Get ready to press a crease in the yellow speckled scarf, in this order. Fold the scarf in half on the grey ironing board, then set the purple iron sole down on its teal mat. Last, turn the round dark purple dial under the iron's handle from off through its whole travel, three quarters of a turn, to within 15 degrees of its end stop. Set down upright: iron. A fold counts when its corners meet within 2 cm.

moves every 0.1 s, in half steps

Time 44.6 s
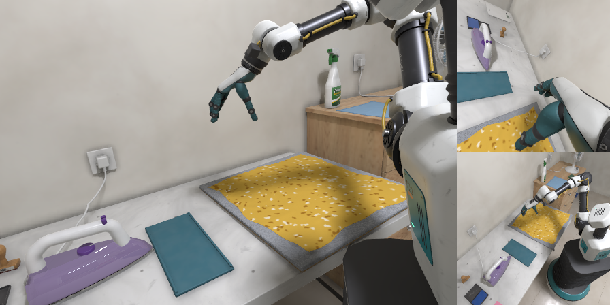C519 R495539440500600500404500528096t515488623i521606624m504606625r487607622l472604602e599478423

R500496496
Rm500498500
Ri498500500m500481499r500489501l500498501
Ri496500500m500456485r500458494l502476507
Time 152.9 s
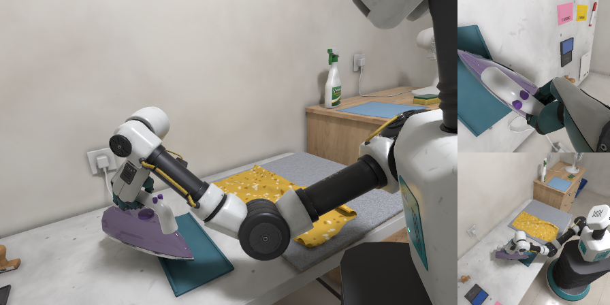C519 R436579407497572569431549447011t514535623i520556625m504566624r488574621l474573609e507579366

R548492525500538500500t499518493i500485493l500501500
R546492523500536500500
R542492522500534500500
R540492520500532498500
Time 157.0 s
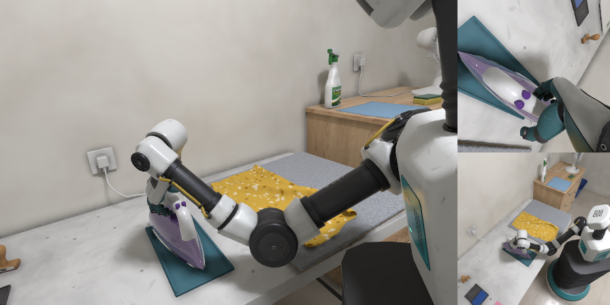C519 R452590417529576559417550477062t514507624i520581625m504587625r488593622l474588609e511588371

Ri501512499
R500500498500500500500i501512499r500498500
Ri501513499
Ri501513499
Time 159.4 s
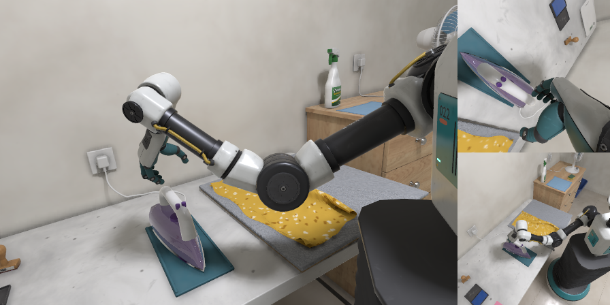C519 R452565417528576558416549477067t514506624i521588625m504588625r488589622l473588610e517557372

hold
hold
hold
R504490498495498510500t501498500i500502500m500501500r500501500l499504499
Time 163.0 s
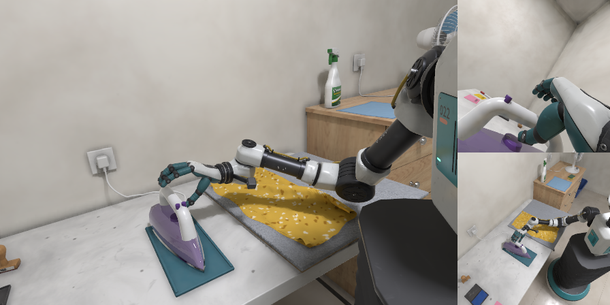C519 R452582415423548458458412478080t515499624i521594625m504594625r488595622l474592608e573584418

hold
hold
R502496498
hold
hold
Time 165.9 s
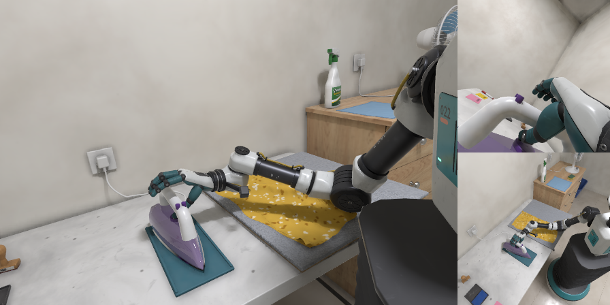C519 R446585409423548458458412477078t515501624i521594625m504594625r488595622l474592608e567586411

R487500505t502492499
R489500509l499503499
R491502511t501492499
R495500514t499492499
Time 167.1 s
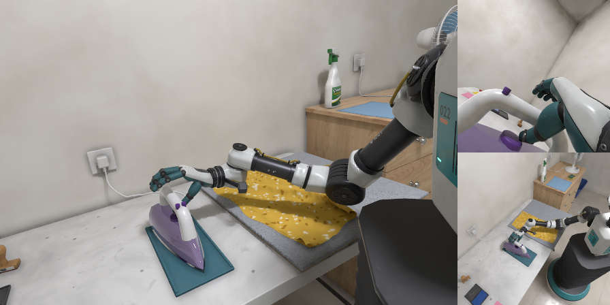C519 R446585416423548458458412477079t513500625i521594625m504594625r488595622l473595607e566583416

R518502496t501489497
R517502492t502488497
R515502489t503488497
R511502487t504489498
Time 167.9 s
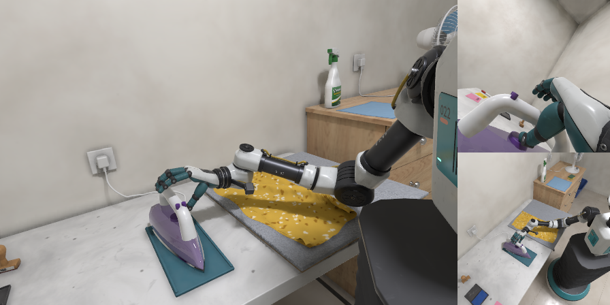C519 R450585413423548458458412477081t514499623i521594625m504594625r488595622l473595607e571585415

R503486492t504494499
R512478505t504496499
R522474518
R530472525t498503501
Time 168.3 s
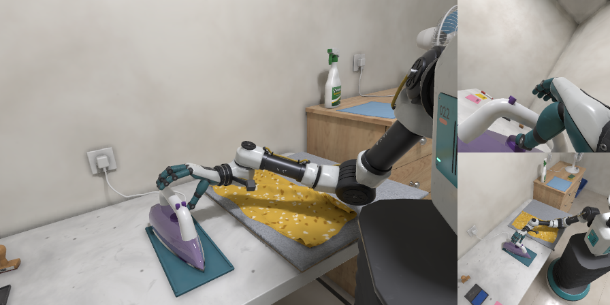C519 R451583413423548458458412477085t518494622i521594625m504594625r488595622l473595607e574584417

R528476523t497505502
R519484514
hold
hold
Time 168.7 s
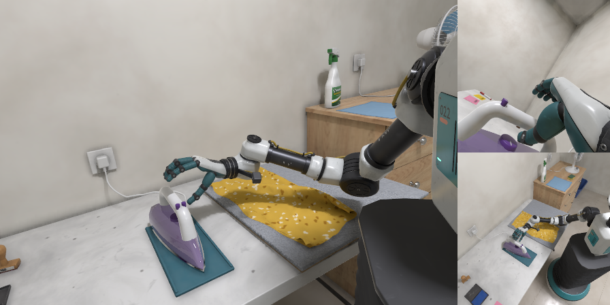C519 R456579417423548458458412477081t516499624i521594625m504594625r488595622l473595607e578582422

hold
hold
R512480503
R523464510
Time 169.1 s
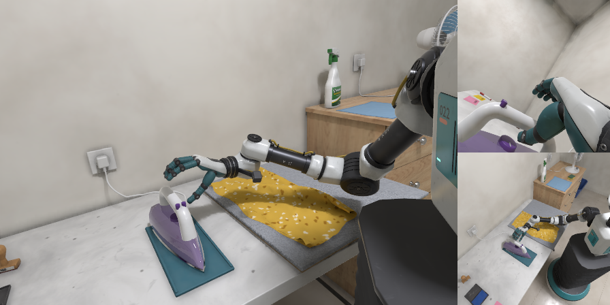C519 R457578418423548458458412477080t516499624i521594625m504594625r488595622l473595607e578582422

R533448515502502496500
R533442513505502492500
R531428513510504483500
R527418511512506475500
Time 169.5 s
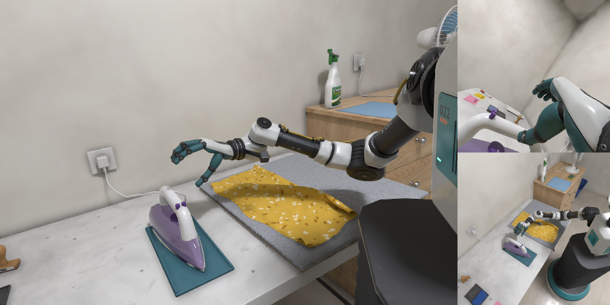C519 R462569421425553460453415475080t515499624i521594625m504594625r488595622l473595607e585576430

R527406509515508471500
R525406508513510471500
R521418508513508473500
R518434506510508479500
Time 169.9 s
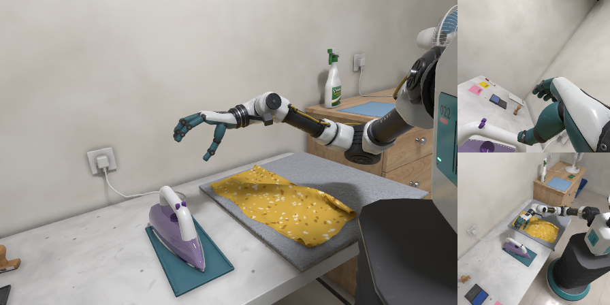C519 R468551424436571471435430470080t515499624i521594625m504594625r488595622l473595607e587567438

R510458503505504486500
hold
hold
hold
R502496496
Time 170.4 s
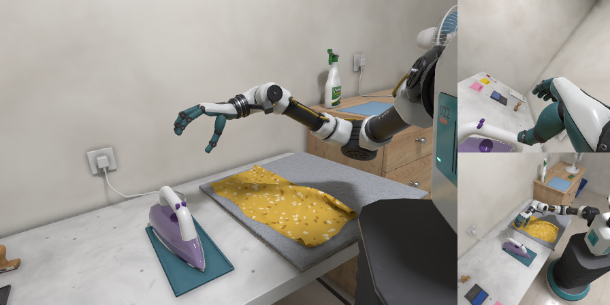C519 R469548425439574473432433471080t515499624i521594625m504594625r488595622l473595607e585564440

hold
hold
hold
hold
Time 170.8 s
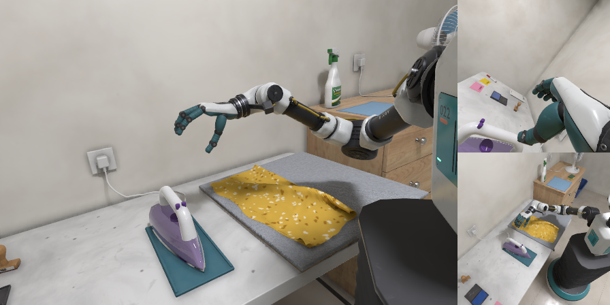C519 R469548425439574473432433470080t515499624i521594625m504594625r488595622l473595607e586564440

hold
hold
hold
hold
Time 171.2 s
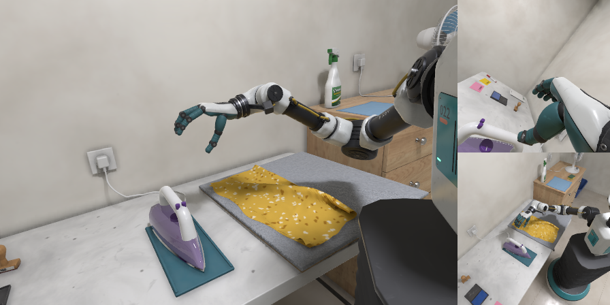C519 R469548425439574472432433470080t515499624i521594625m504594625r488595622l473595607e586564440

hold
hold
hold
hold
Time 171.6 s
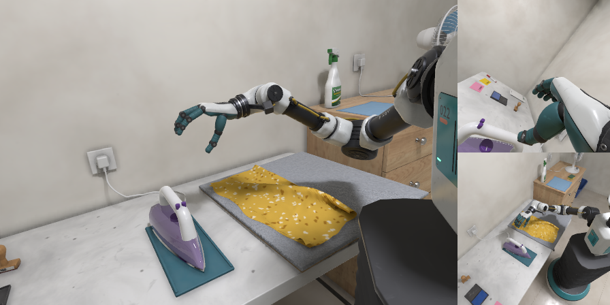C519 R469548425439574472432433470080t515499624i521594625m504594625r488595622l473595607e586564440

done
